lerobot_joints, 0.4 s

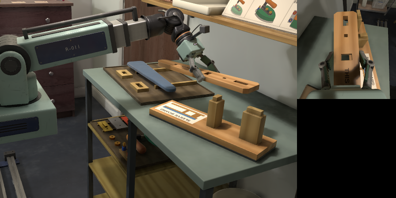R joints 7 101 29 49 -45 -79 -114, 624 -234 151, 22 -73 -65, -96 -28 0, 67. Torso joints 510. Base. Camera -73 -1108 506, 45 81 -38, 89 -46 5
{"j1.pos": 7.4, "j2.pos": 100.7, "j3.pos": 29.3, "j4.pos": 49.2, "j5.pos": -44.9, "j6.pos": -79.4, "j7.pos": -113.7, "grip.pos": 70, "t1.pos": 509.8, "forward.pos": 0.0, "left.pos": 0.0, "turn_left.pos": 0.0}

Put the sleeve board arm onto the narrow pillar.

{"j1.pos": 19.5, "j2.pos": 101.7, "j3.pos": 23.4, "j4.pos": 42.8, "j5.pos": -38.4, "j6.pos": -71.9, "j7.pos": -125.3, "grip.pos": 60, "t1.pos": 509.8, "forward.pos": 0.0, "left.pos": 0.0, "turn_left.pos": 0.0}
